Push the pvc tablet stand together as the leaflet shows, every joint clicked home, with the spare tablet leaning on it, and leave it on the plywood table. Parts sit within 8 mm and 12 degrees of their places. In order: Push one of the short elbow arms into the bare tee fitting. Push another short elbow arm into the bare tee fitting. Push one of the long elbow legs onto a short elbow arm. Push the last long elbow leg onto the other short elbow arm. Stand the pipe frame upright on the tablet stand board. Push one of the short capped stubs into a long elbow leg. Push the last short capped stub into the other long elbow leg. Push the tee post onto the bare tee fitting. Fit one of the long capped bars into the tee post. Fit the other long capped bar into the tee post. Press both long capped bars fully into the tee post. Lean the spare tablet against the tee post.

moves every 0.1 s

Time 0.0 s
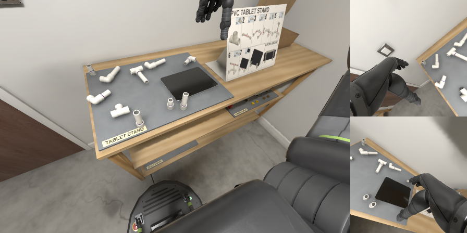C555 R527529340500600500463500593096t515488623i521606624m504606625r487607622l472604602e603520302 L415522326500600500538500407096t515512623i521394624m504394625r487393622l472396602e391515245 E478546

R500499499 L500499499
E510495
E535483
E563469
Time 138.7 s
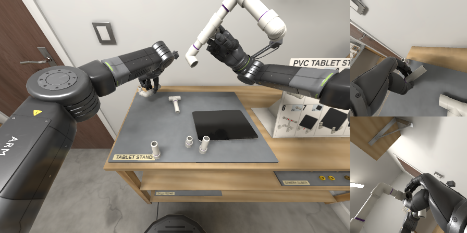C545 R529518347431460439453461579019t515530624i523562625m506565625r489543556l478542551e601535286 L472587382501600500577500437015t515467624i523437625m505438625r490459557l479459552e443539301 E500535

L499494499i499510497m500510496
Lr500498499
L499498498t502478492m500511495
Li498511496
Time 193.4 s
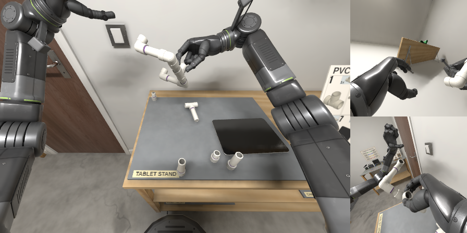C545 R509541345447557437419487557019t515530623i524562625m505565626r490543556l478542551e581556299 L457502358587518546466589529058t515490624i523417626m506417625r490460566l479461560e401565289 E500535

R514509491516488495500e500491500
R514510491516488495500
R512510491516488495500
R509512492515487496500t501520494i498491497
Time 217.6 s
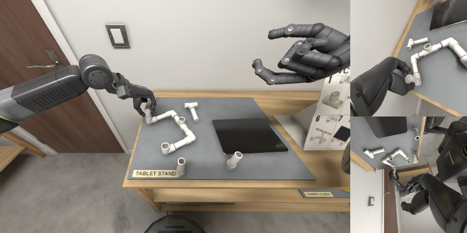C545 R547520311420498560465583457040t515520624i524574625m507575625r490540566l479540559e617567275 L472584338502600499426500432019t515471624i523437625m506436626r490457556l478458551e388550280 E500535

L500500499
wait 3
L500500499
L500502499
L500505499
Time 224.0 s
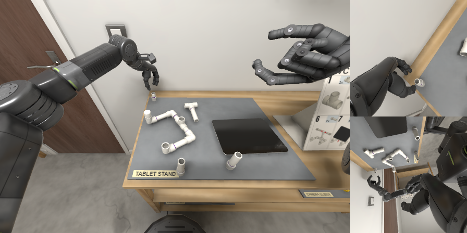C545 R547520311420498560465583457040t515520624i524574625m507575625r490540566l479540559e617567275 L471580383500600500457500410040t515480624i524425626m506426625r490460566l479461560e417545297 E500535

L500504498
L500510498
L500517498
L500519498
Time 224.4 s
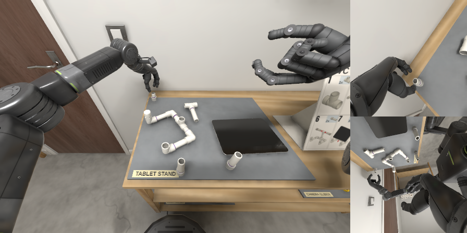C545 R547520311420498560465583457040t515520624i524574625m507575625r490540566l479540559e617567275 L472584383500600500457500410040t515480624i524425626m506426625r490460566l479461560e417547298 E500535

L500519498
L499516498
L499512499
L499508499
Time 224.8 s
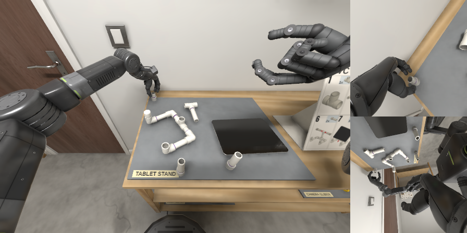C545 R546520311420498560465583457040t515520624i524574625m507575625r490540566l479540559e617567275 L472591383500600500457500410040t515480624i524425626m506426625r490460566l479461560e415551297 E500535

L499504499
hold
hold
Lt500498500i500504499m500503500
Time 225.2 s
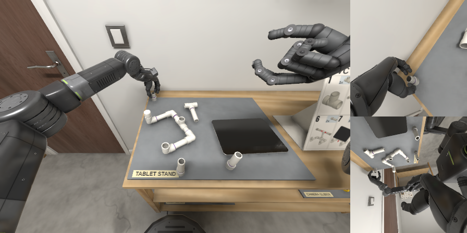C545 R546520311420498560465583457040t515520624i524574625m507575625r490540566l479540559e617567275 L472592383500600500457500410040t515480624i524426626m506426625r490460566l479461560e415551297 E500535

Lt500492500i500510499m500508500
Lt500489500i500513500m500512500
Lt500489500i500511500m500512500
Lt500491500i500505500m500505500
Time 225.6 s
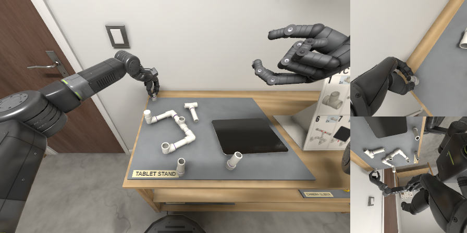C545 R547520311420498560465583457040t515520624i524574625m507575625r490540566l479540559e617567275 L472592383500600500457500410016t515469624i524439626m506438626r490460566l479461560e415551297 E500535

Lt500497500i500504500m500504500
Lt501491497i499506498m500505498r500500499l500500499
Lt502480492i497512496m499511495r500500497l501500497
Lt503475490i497513495m499512494
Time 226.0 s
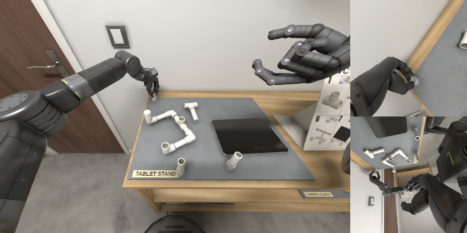C545 R547520311420498560465583457040t515520624i524574625m507575625r490540566l479540559e617567275 L472592383500600500457500410012t515467624i524440625m506440625r490460564l479461558e415551297 E500535

Lt502478491i498511495r500500497l501499497
Lt502478491i498514495m500512495r500500497l501500497
L500496499t502478492l500500498
L500493499i497513496r500500497l500500498
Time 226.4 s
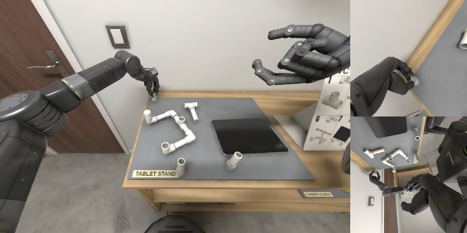C545 R547520311420498560465583457040t515520624i524574625m507575625r490540566l479540559e617567275 L472592383500600500457500410011t515467624i525441625m506440625r491460561l479461555e415551297 E500535

L499487499
L499483499t501480493i497511496m500510496r500499497l500499498
L499480499t501482494i498510496m500509496l500499498
L499480499t501484494m500508496
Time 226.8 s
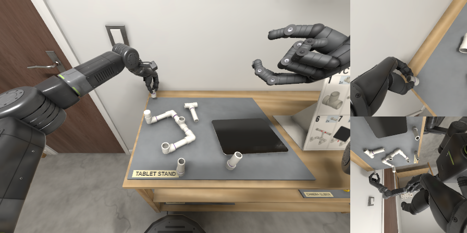C545 R546520311420498560465583457040t515520624i524574625m507575625r490540566l479540559e617567275 L472586383500600500457500410012t515468624i524441625m506440625r491459557l479460552e416549298 E500535

L499485498t501484495i499509497r499499499l500499499
L500490498t501485495l500499499
Lt501483494r499499499
L499497499r500499499l500499499
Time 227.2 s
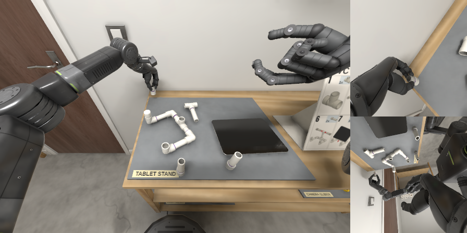C545 R547520311420498560465583457040t515520624i524574625m507575625r490540566l479540559e617567275 L472582383500600500457500410012t515468624i525441625m507440625r490458556l478459551e417547298 E500535

hold
hold
R493500498498500502500t500498500i500502500m500502500 L501495496498499499500e501495499
R486502498497501504500 L503491492496499497500t502482494i497509496m499509496r500499500
R475506497495503508500i500502500 L505483487492499494500
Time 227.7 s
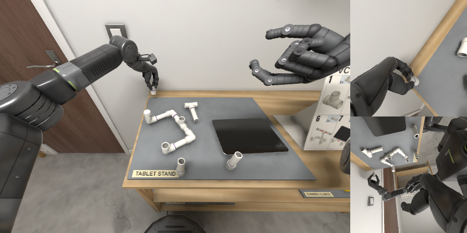C545 R544520311421497561463581455042t515518624i524575625m507576625r490540566l479540559e616567276 L472581381502600498457498410012t515468624i524441625m506440625r490457556l478458551e417545297 E500535

R465508496493505512500 L507478481488498491500
R457510496491506515500 L510473477486498489500t502480494i498511497m500510496
R454510496490506516500 L511472475485498488500t502479492i498512496
R454510496490506516500e487518507 L511471474484497488500m500511495
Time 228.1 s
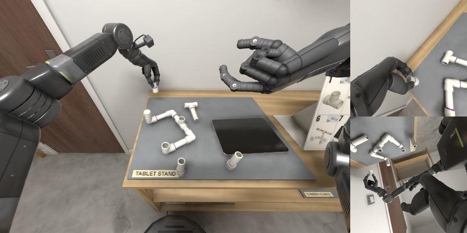C545 R529524311427490568445567450043t515518624i524576625m507576625r490540566l479540559e612574278 L477571373516597480459488410012t515467624i524441626m506440625r490457556l478458551e417542297 E500535

R457509498491505515500 L511471474483497488500t502480493i498511496m499510495
R462506502493504512500 L511471474483497488500t502482494m499510496
R470502506496502508500 L511472474484498488500t502483494i498510496m499509496
R480500507498501504500 L511472474484498488500
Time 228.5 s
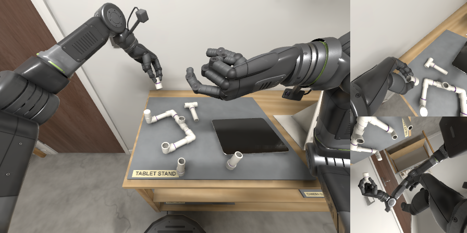C545 R514526312433486573432552448043t515518624i524576625m507576625r490540566l479540559e606579282 L482560362532586460459475412012t515468624i524441625m506441625r490457556l478458551e418540297 E500535

R489499506 L511473474484498488500t501484495i498509497e500495499
R495498503 L512473473484497488500e497496498
L512472473484497488500
L512472473483497487500
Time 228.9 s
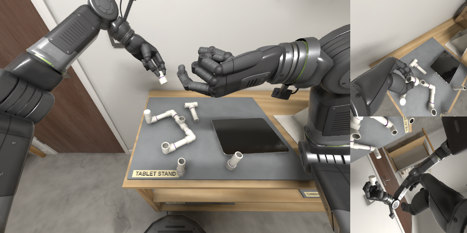C545 R511526314433486573432551448043t515518624i524576625m507576625r490540566l479540559e604579284 L488548351547569445458463417012t515468624i523441625m505441625r490457556l478458551e417539296 E500535

L511474474483498487500
L511474473484498488500
L512473473484498488500
L512473472484497488500
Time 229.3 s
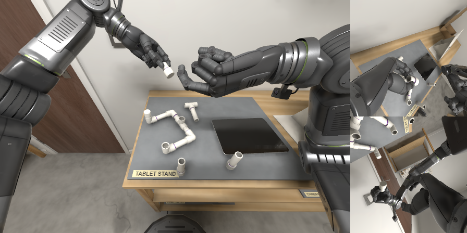C545 R511526314433486573432551448043t515518624i524576625m507576625r490540566l479540559e604579284 L493537340559546434453453425012t515468624i523441625m505441625r490457556l478458551e414541295 E500535

L512474473484498488500m500507497e491506497
L511475474485498488500
L511477476486498489500
L508483482489498492500
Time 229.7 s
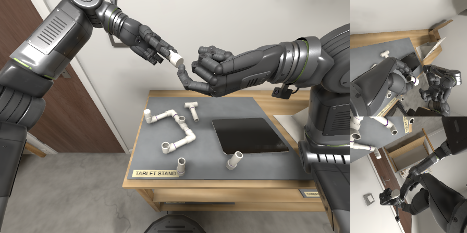C545 R512526314433486573432551448043t515518624i524576625m507576625r490540566l479540559e604578284 L498526330567522429447446434012t515468624i523441625m505441625r490457556l478458551e410543294 E500535

L505488487493499495500
L502494493497500497500
L501497497
hold
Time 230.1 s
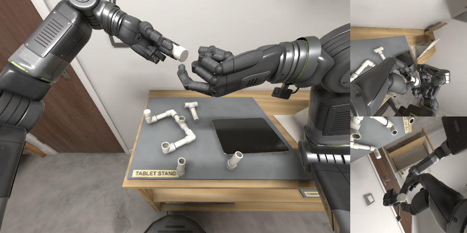C545 R512526314433486573432551448043t515518624i524576625m507576625r490540566l479540559e604578284 L499523327568514428445444437012t515468624i523441625m505441625r490457556l478458551e409544294 E500535

hold
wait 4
L501499499
hold
hold
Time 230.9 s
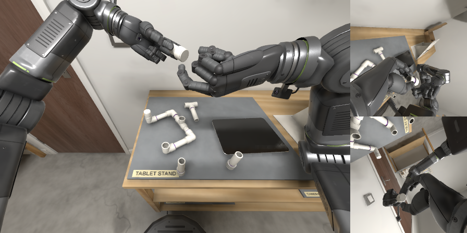C545 R512526314433486573432551448043t515518624i524576625m507576625r490540566l479540559e604578284 L500523327568514428445445438012t515468624i523441625m505441625r490457556l478458551e410544294 E500535

hold
R498499501501501500500
R495498504501501501500
R491498508501502501500 Lt500484495
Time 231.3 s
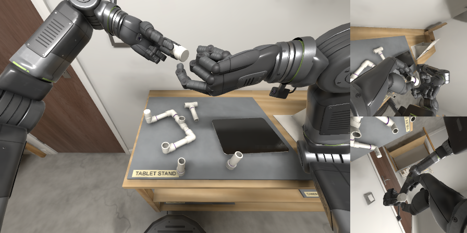C545 R510526315434485574431551449043t515518624i524576625m507576625r490540566l479540559e603578285 L500523327568514428445445438012t515468624i523441625m505441625r490457556l478458551e409544294 E500535

R490497510501502501500
R490497510
R491497508
R493498506
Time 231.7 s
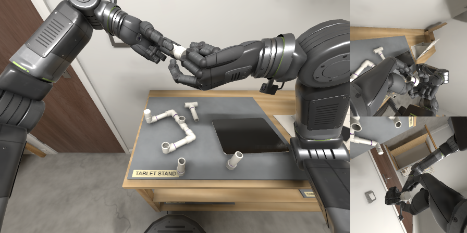C545 R507525319435484575430551450043t515518624i524576625m507576625r490540566l479540559e600578287 L500523327568514428445445438012t514468624i523441625m506441625r490457556l478458551e410544294 E500535

R496498503
R498498501
hold
hold
Rt500502500i500498500m500497500
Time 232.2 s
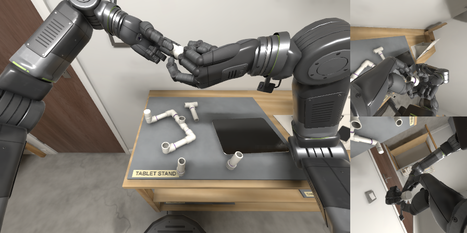C545 R506525320436484575430551450043t515518624i524576625m507576625r490540566l479540559e598577288 L500523327568514428445445438012t514468624i523441625m506441625r490457556l478458551e410544294 E500535

Rt500508500i500492500m500492500
Rt500511500i500488500m500488500
Rt500511500i500489500m500488500
Rt500508500i500495500m500495500
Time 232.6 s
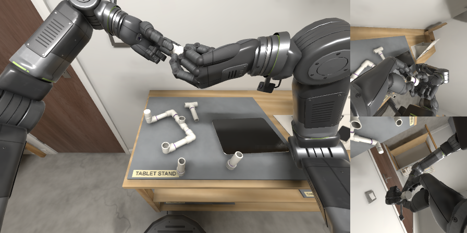C545 R506525320435484575430551450022t515528624i524565626m507564626r490540566l479540559e598577288 L500523327568514428445445438012t514468624i523441625m505441625r490457556l478458551e410544294 E500535

Rt500498500i500500499m500500499
Rt501510497i499495498m499495497r500500499l500500499
Rt502522492i498488496m499489495r500500497l500500497
Rt504531488i498485495m499485494
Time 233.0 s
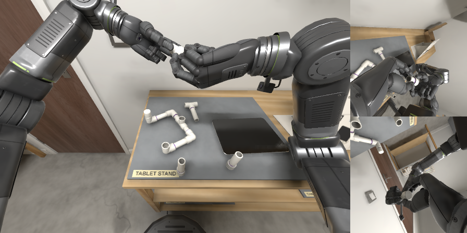C545 R506525320436484575430551450019t515530623i524564625m506563624r490540564l479540557e598577288 L500523327568514428445445438012t514468624i523441625m505441625r490457556l478458551e410544294 E500535

Rt504529488i498485495r500500497l501500497
Rt504530488i498484495m500485494r500500497
Rl501501498
Rt504528489r500500497l500500498
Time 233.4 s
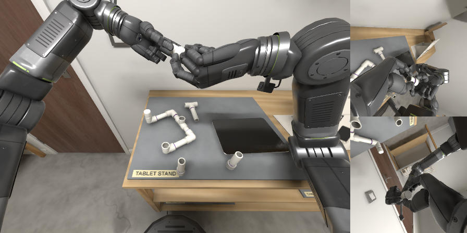C545 R506525320435484575430551450018t515530624i524563625m507563625r490540561l479540555e598577288 L500523327568514428445445438012t514468624i523441625m506440625r490457556l478458551e410544294 E500535

Rt503526490i497485495m499487494l500500498
Rt503524491i497487496m498488495r500501497l500500498
Rt503522492i498488496m499489495l500501498
Rt503521493m499490496
